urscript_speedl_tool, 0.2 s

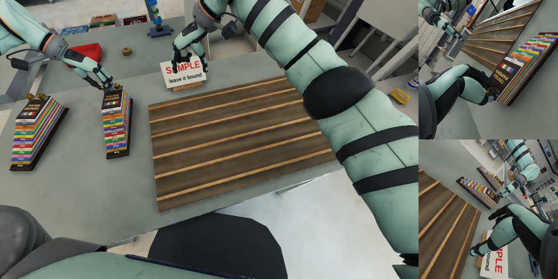R -63 272 381, 0 100 0, -100 0 -1, 50, tips 13 -3 104, 12 82 105, 5 36 62. L -358 333 391, -1 100 1, -100 -1 -1, 9, tips 15 -29 104, 20 -49 104, 5 -51 105. Base. Head 9 49. Camera 424, -3 87 49, 100 3 0

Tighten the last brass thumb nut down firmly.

speedl(in_tool([0.000, 0.000, 0.000, 0.00, 0.00, 0.00]), a=5) # right
rq_move(98) # right
set_thumb([0.000, 0.000, 0.000]) # right
set_index([0.000, 0.000, 0.000]) # right
set_middle([0.000, 0.000, 0.000]) # right
speedl(in_tool([-0.003, -0.001, -0.004, 0.03, -0.02, 1.93]), a=5) # left
rq_move(255) # left
set_thumb([0.000, -0.006, -0.003]) # left
set_index([0.000, 0.005, -0.001]) # left
set_middle([-0.002, 0.005, -0.005]) # left
set_base([0.000, 0.000, 0.00])
set_head([0.00, 0.00])
